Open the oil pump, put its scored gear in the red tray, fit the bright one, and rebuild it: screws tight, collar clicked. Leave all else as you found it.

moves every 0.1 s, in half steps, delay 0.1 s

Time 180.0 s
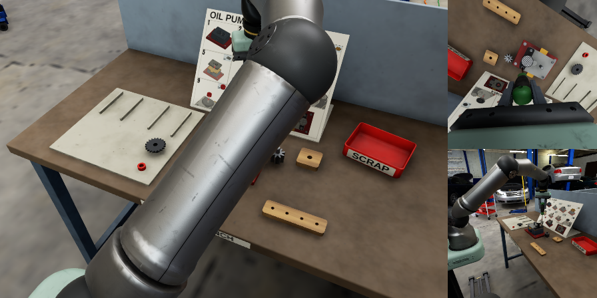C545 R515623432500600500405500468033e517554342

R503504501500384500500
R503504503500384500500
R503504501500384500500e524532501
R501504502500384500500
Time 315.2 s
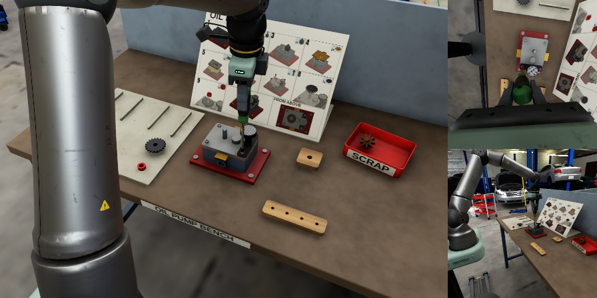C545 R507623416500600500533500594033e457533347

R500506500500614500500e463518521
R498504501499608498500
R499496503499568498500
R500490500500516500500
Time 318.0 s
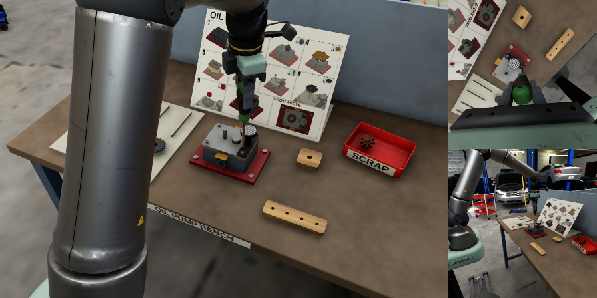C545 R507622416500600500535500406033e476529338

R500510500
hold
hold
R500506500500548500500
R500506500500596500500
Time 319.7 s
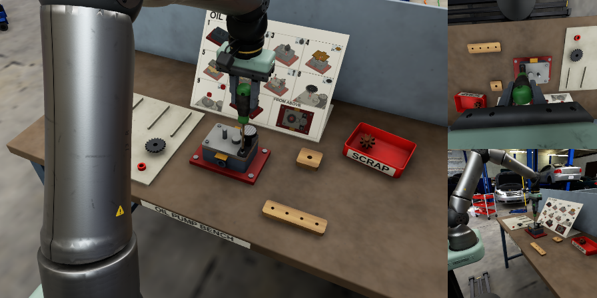C545 R507623416500600500413500550033e464531344

R500506500500614500500
R500506500499614498500e468510517
R500506500499614498500
R500506500499616498500
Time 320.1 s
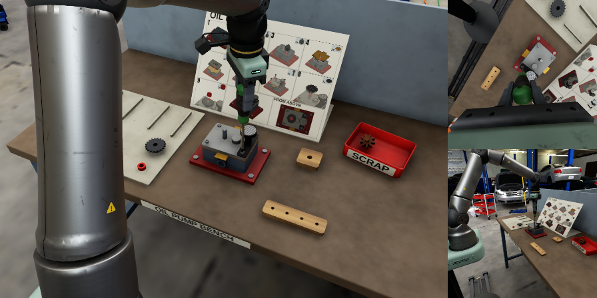C545 R507623416500600500480500598033e459532346

R500506500500616500500
R500506500500614500500
R501506502499614498500
R501504502499606498500e466520522
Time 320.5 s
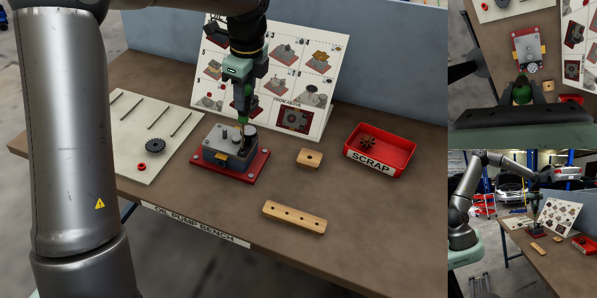C545 R507623416500600500561500579033e454534349

R500496500500568500500
R500490500499518498500
R500488500500458500500
R498494501500410500500
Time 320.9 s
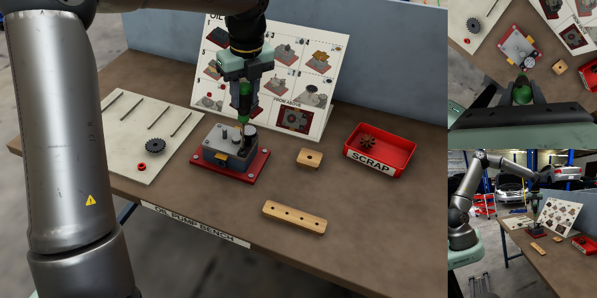C545 R507622416500600500591500541033e449536352

R502500499500392500500
R499500498500390500500
R500500500500388500500
R500498500500388500500
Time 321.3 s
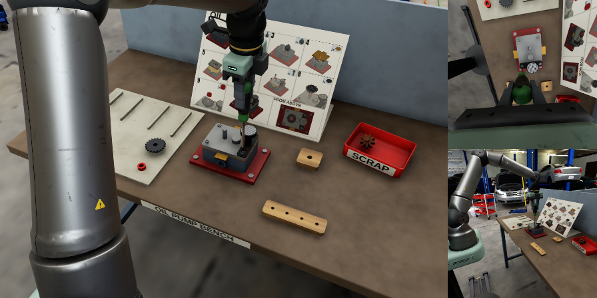C545 R507622416500600500538500592033e455533348

R500498500500388500500e520492490
R500500500500388500500
R500502500500388500500
R502500499500388500500
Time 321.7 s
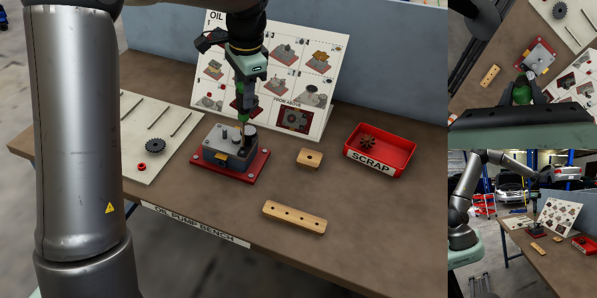C545 R507622416500600500455500589033e460531345

R500498500498388501500
R500500500498388501500
R500500500500388500500
R499500498502388499500
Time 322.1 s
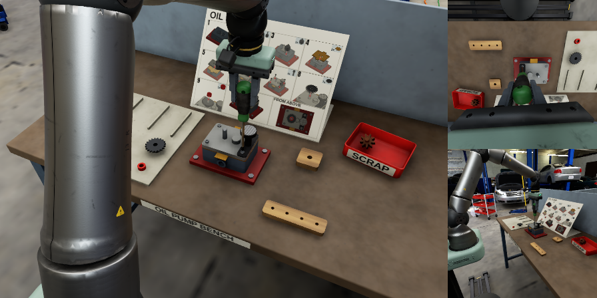C545 R507622416500600500403500525033e466530343

R500500500500388500500
R501500502499388498500
R501500502500388500500e513500495
R499500498500388500500
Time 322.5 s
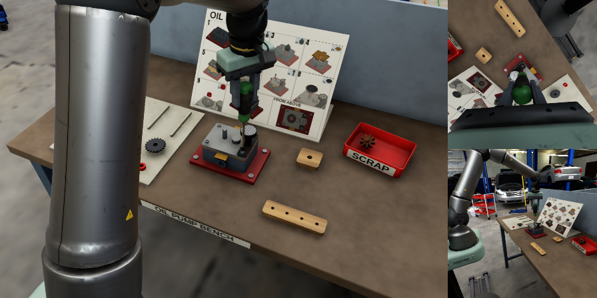C545 R507622416500600500418500443033e470529340

R500500500500388500500
R500500500500388500500
R500500500500388500500
R500500500500396500500
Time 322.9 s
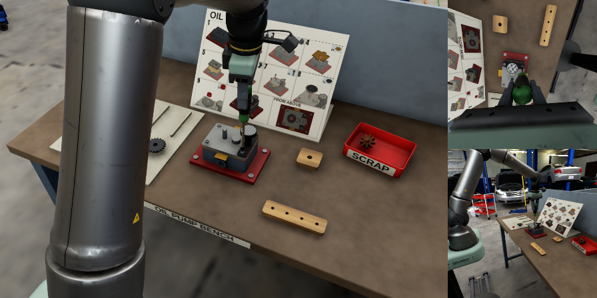C545 R507622416500600500489500401033e474529339

R500506500500436500500
R500512500500478500500
R498510501
hold
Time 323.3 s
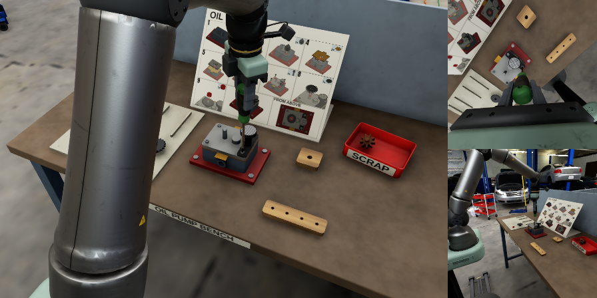C545 R507623416500600500539500408033e477530338

hold
R500506500500548500500
R502506499500596500500
R500506500500612500500
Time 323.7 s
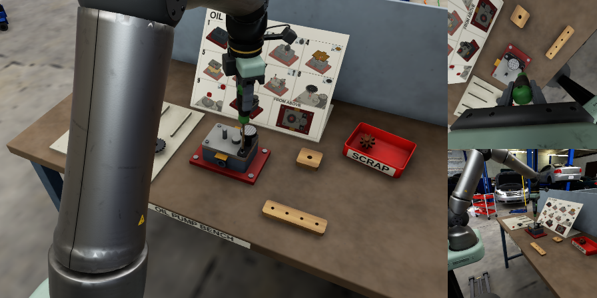C545 R507623416500600500515500401033e476530338

R500506500500614500500e475502512
R500506500500614500500
R500506500500614500500
R500506500500616500500
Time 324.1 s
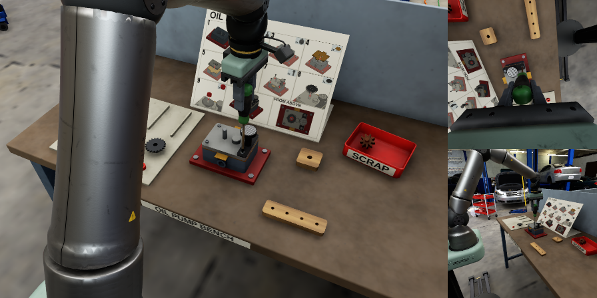C545 R507623416500600500436500423033e472530340

R500506500500616500500
R500506500500614500500
R500506500500614500500
R500506500500614500500
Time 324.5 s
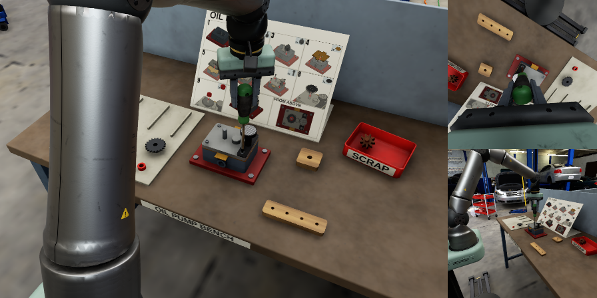C545 R507623415500600500400500498033e468530342

R498506501499614498500e472506515
R499506503500616500500
R501506502500616500500
R500506500500614500500
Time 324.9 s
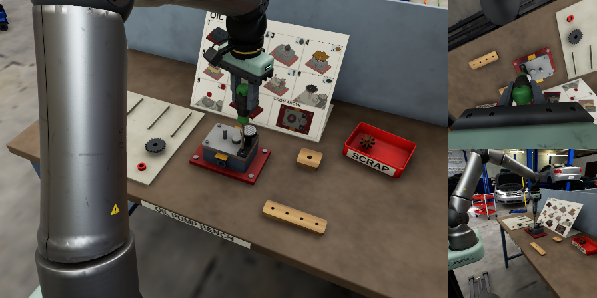C545 R507623416500600500442500581033e462531345

R500506500500614500500
R500506500500614500500e468512517
R500506500500616500500
R498506501499614498500
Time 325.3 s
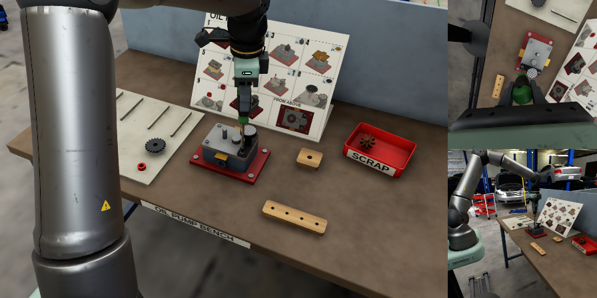C545 R507623415499600500512500599033e457533347

R499506503499614498500
R501506502500614500500
R500504500500606500500
R500496500500568500500
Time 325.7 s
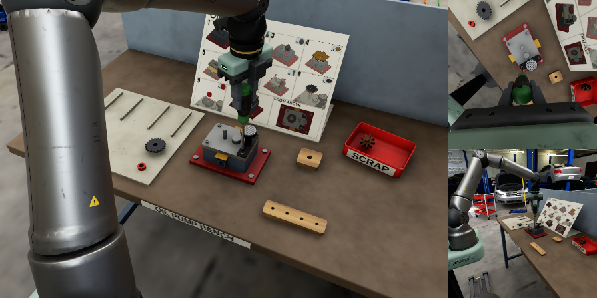C545 R507624416500600500583500556033e451536351

R500488500499518498500
R500488500500458500500
R500496500500412500500e518488486
R500500500500392500500
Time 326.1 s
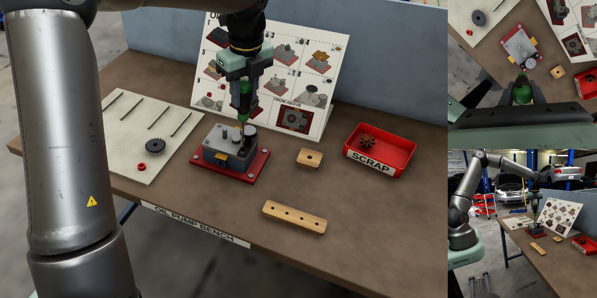C545 R507622416500600500580500560033e450536351

R498500501500388500500
R502498499500388500500
R500498500500388500500
R499500498500388500500
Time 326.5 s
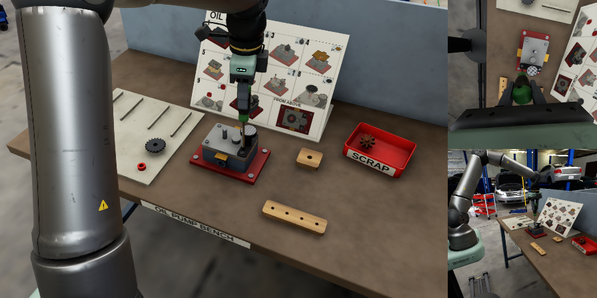C545 R507622416500600500507500600033e456533347

R499500498500388500500
R500500500500388500500
R501500502500388500500e517496493
R500500500498388501500
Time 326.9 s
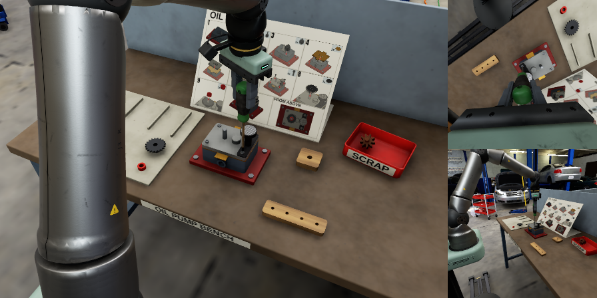C545 R507622416500600501422500563033e463531344

R500500500498388501500
R502500499500388500500
R502500499502388499500
R500500500500388500500
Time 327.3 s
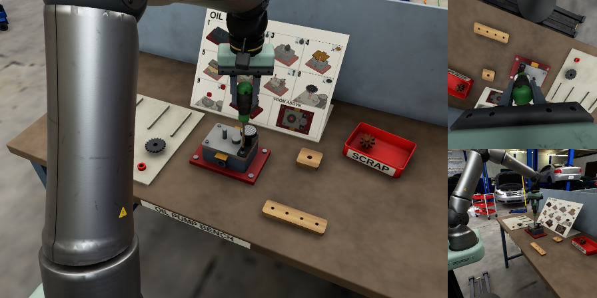C545 R507622416500600500400500493033e466530342

R500498500500388500500
R500500500500388500500
R500500500500388500500
R501500502500388500500
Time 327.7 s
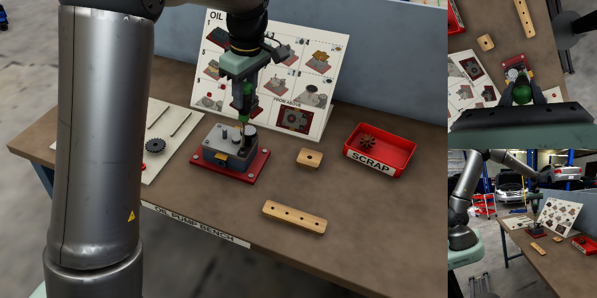C545 R507622415500600500440500420033e471529340

R500500500500388500500e510500494
R500500500500388500500
R498502501500396500500
R500508500500436500500
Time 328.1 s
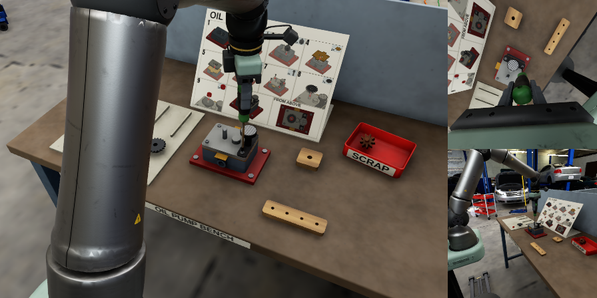C545 R507622416500600500521500402033e474530339

R500512500502478499500
R500508500
R500504500500500500500
hold
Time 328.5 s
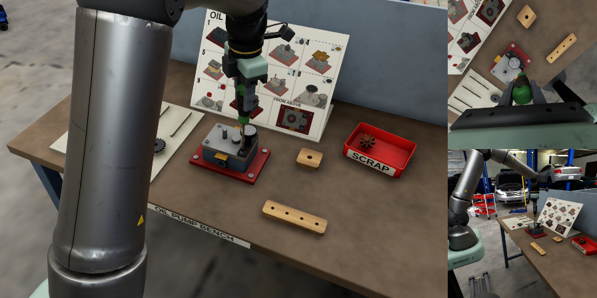C545 R507624416500600500539500408033e476530338

hold
R500504500500548500500
R503504501500596500500
R500506500500612500500
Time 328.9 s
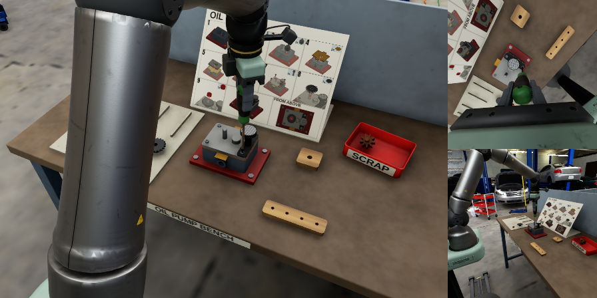C545 R507624416500600500516500401033e475530339

R500506500500614500500
R500504500500616500500
R500504500500616500500
R500504500500614500500e475502512
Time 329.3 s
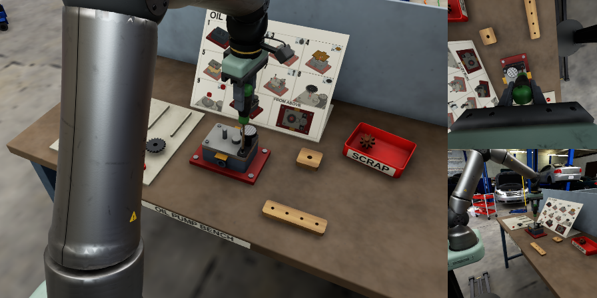C545 R507624416500600500436500423033e472530340

R500504500500614500500
R500504500499614498500
R500504500500614500500
R500504500500616500500
